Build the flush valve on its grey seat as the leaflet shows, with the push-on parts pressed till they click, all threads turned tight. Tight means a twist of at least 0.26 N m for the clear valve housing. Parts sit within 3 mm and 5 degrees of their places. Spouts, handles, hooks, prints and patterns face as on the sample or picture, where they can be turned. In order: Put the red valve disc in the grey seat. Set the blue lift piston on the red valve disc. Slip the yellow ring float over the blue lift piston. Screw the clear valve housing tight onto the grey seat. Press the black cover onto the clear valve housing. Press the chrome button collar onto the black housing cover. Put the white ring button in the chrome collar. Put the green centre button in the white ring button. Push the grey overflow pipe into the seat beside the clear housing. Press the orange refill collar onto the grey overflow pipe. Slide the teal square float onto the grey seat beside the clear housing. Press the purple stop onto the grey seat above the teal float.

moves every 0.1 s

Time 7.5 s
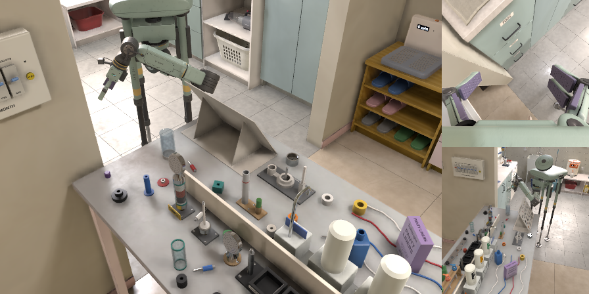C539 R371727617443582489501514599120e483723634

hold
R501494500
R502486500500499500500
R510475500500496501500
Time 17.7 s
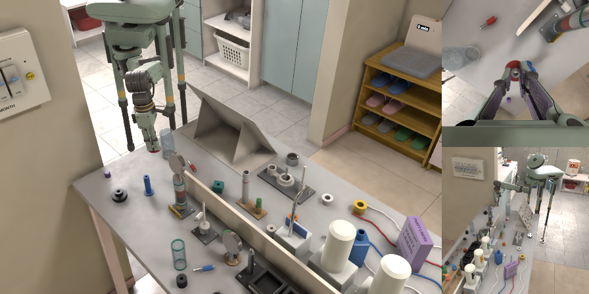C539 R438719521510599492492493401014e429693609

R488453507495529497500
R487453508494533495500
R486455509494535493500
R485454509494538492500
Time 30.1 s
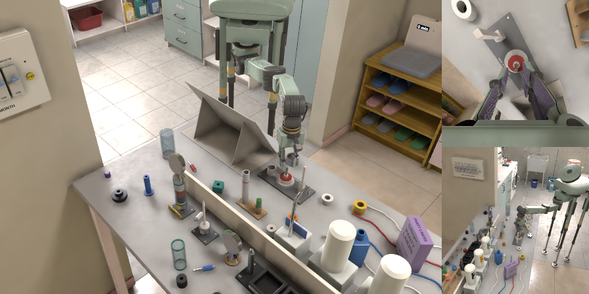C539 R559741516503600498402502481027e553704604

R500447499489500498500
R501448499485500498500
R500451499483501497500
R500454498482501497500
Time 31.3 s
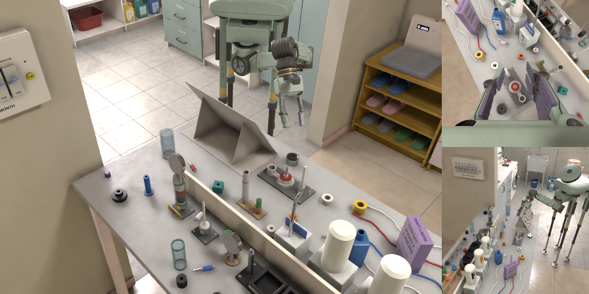C539 R559694515513577437402500481042e583691625

hold
hold
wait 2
B501497500
B501493500
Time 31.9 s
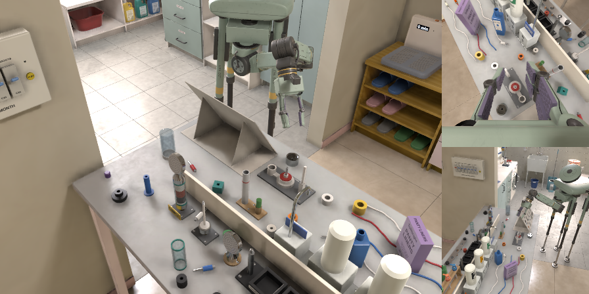C539 R559694515513577437402500481042e583692625

B502490500
B502487500
B503484500
B504480500
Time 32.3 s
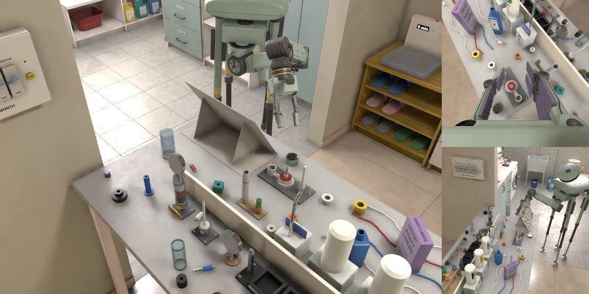C539 R554694515513577437402500481042e577692626

B504478499
B504475499
B505473500
B506469500
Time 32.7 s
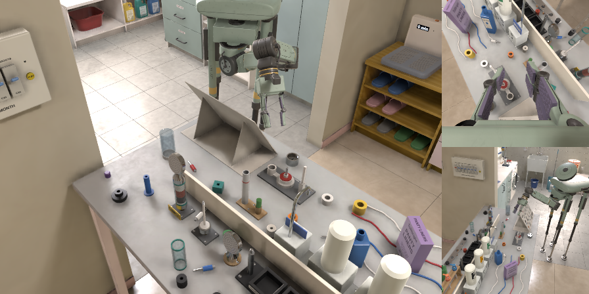C539 R542694515512577437402500481042e566692626

B506467499
B506465499
B507463500
B507462500
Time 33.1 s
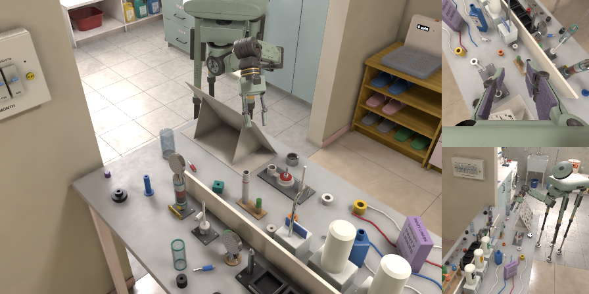C539 R526694515512577437402500481042e550692626

B507460499
B508458499
B508458500
B508458500
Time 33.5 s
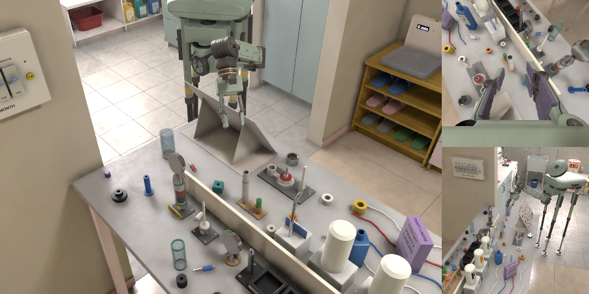C539 R507694516512577437402500481042e532692626

B508456499
B508456499
B508455499
B508455499
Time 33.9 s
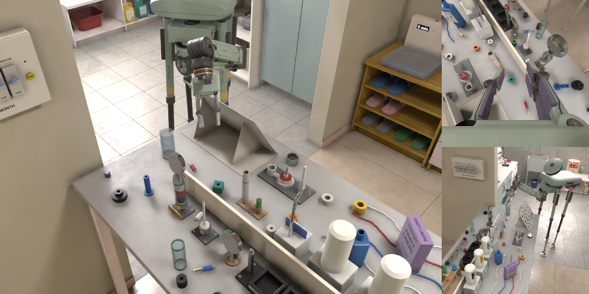C539 R487694516512577437402500481042e512692626

B508456500
B508456500
B508456499
B508458499
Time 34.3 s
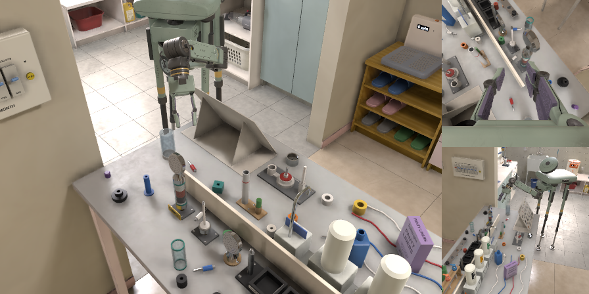C539 R470694517512577437402500481042e492692627

B507460499
B507461500
B507463500
B506465499
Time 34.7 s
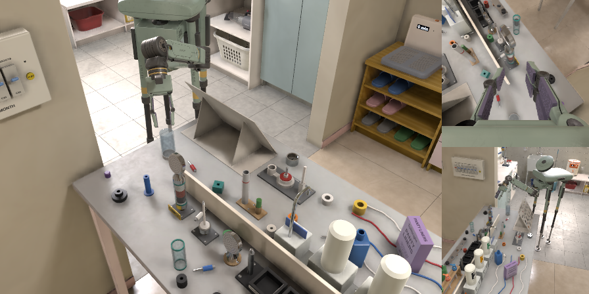C539 R449694517512577437402500481042e474692627

B506466499
B506469500
B505472500
B505475500
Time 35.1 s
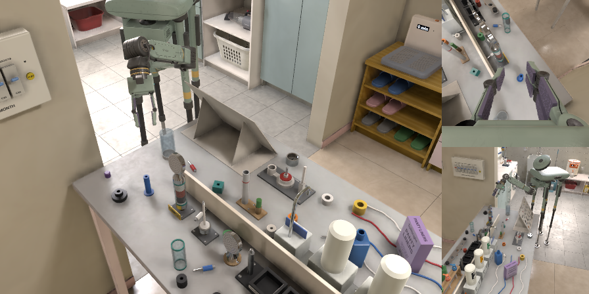C539 R435694517512577437402500482042e460692628

B504477500
B504480499
B503483499
B502487500
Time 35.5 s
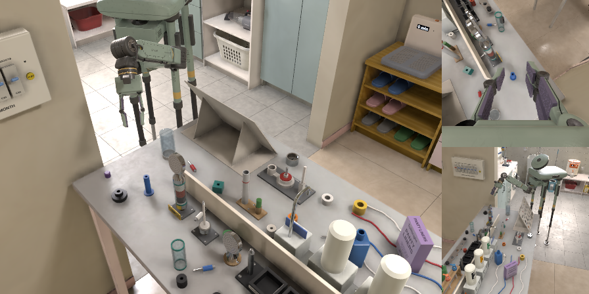C539 R425694518512577437402500482042e451692628

B502490500
B501493500
B501496500
hold
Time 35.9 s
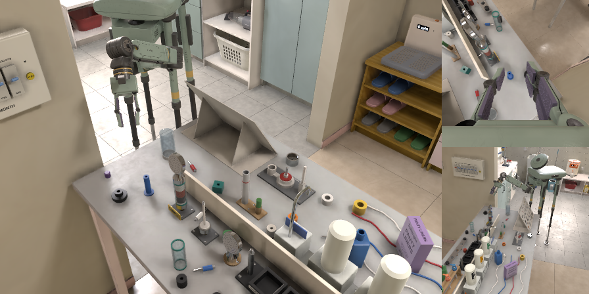C539 R422694518512577437402500482042e447692628

hold
hold
hold
R501500499500497500500
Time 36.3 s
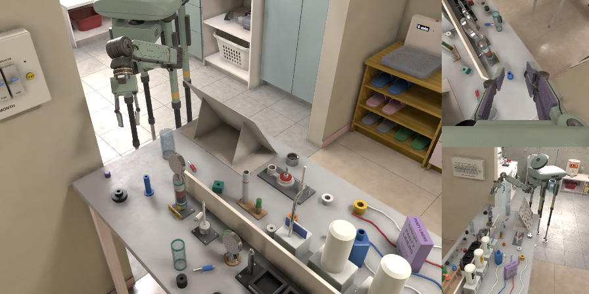C539 R422694518512577437402500482042e447692628

R503502496500494500500
R505508493500490500500
R507515492500485500500
R507519491500483500500
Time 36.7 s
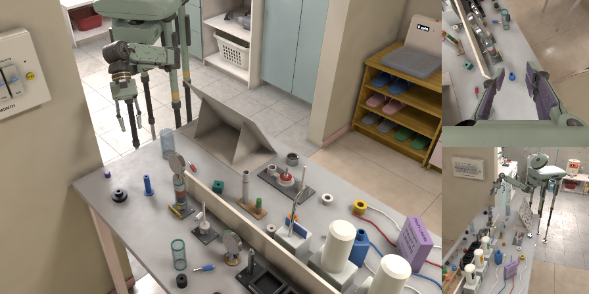C539 R424696516519577439404500470042e444691626

R508521490500483500500
R509523490500482500500
R509525490500482500500
R508527490500482500500
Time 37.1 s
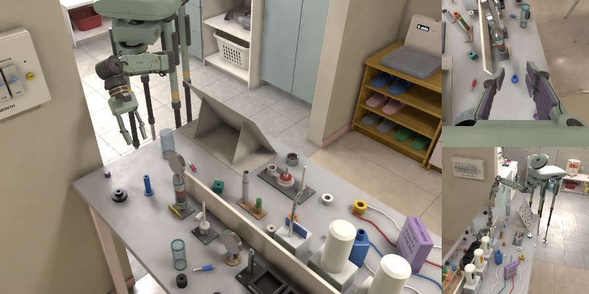C539 R428707511536577447418500443042e438693620

R508530490500482500500
R508534490500483499500
R507537491500484499500
R506539493500486500500
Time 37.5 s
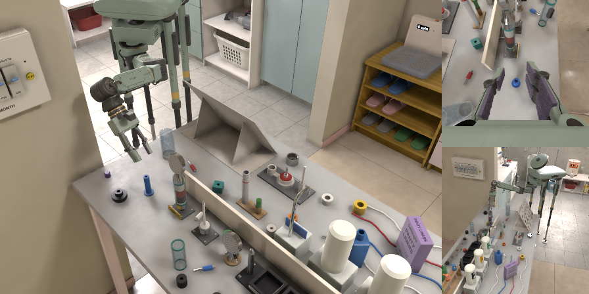C539 R431722506549577459436500424042e430699614

R504536495500490500500
R503528497500494500500
R501517499
R500508500
